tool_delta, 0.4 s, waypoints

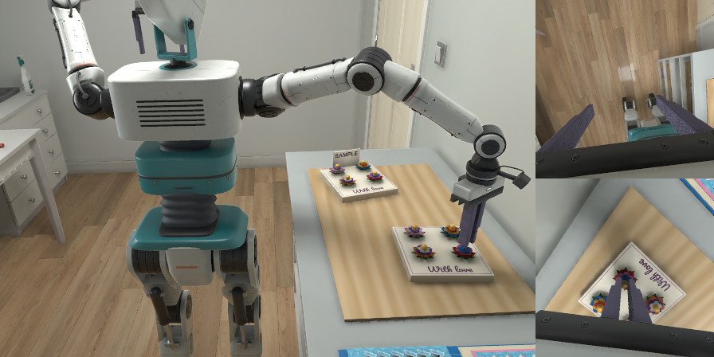R 469 635 865, 0 100 0, -85 0 -53, 13. L -374 280 1520, 0 100 0, 100 0 -3, 128. Base. Camera 1560, -2 46 89, 100 3 0

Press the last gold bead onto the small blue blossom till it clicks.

R500501507500500499487 L500500500 B500500500
